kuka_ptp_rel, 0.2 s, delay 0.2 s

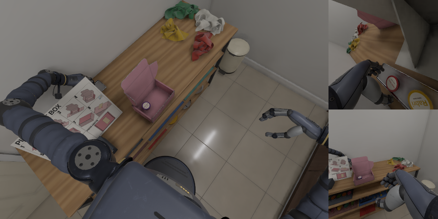R joints 34 41 -3 105 102 -92 7, 459 -201 1199, -35 58 -73, 73 66 17, 40, tips 15 19 124, 21 74 125, 4 75 126, -12 75 122, -27 77 110. L joints 75 95 -117 58 -22 53 67, 306 714 934, 4 18 -98, -77 63 8, 74, tips 15 -2 124, 21 -91 125, 4 -92 126, -12 -92 122, -27 -93 108. Torso joints 809. Base. Camera 164 33 1749, 29 21 -93, 49 -87 -4

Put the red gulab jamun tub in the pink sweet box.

R: PTP_REL {A1 -0.06, A2 0.04, A3 0.08, A4 0.07, A5 0.06, A6 -0.01, A7 0.01}
R: GRIP(40.7)
L: PTP_REL {A1 -1.06, A2 -1.36, A3 -2.71, A4 -1.20, A5 4.71, A6 -0.90, A7 -3.33}
